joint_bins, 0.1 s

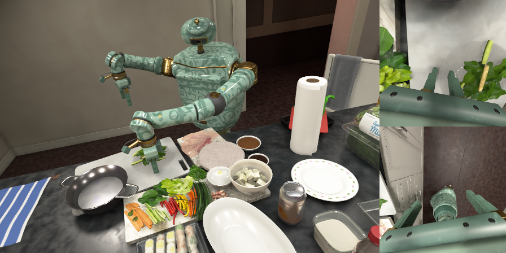R joints 130 63 -97 118 -114 124 -142, 419 -290 150, 0 0 -100, -42 -91 0, 110. L joints 98 5 -78 41 119 -117 37, 654 102 22, -1 0 -100, -61 -79 1, 26. Torso joints 255. Camera 1096 682 614, -66 -55 -51, -57 81 -13

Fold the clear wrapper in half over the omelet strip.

128 128 128 128 128 128 128 255 128 129 128 130 128 129 128 54 128
